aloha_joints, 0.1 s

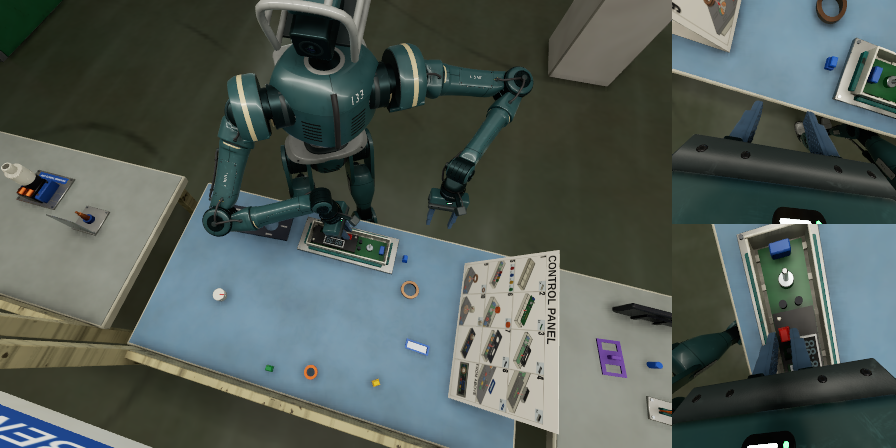R joints 46 32 -78 126 -138 80 26, 322 -13 886, 19 33 -93, 87 -49 1, 18. L joints 51 80 -71 131 -119 61 30, 376 283 927, 32 -14 -94, -42 -91 -1, 58. Torso joints 450. Base. Camera 698 -118 1873, -39 7 -92, 23 97 -2
[0.886, 1.393, -1.246, 2.281, -2.079, 1.067, 0.529, 0.53, 0.806, 0.560, -1.367, 2.201, -2.401, 1.398, 0.448, 0.16, 0.450, 0.000, 0.000, 0.000]

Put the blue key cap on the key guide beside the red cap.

[0.898, 1.202, -1.246, 2.229, -2.150, 1.179, 0.616, 0.28, 0.836, 0.636, -1.305, 2.283, -2.335, 1.442, 0.480, 0.16, 0.450, 0.000, 0.000, 0.000]
